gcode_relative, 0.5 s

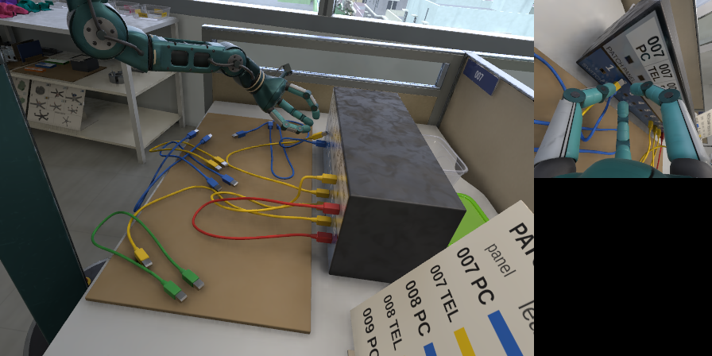R 497 -151 97, 52 -73 -45, -57 -69 45, 26, tips 0 -21 152, 19 11 152, -18 10 152. Base. Camera -54 -687 442, 52 64 -57, 81 -59 7

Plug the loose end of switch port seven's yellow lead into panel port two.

G91 G1 X1.2 Y6.0 Z-3.5 A-1.8 B-1.7 C-2.9 S25.2
M100 (index) -1.3 -0.7 0.0
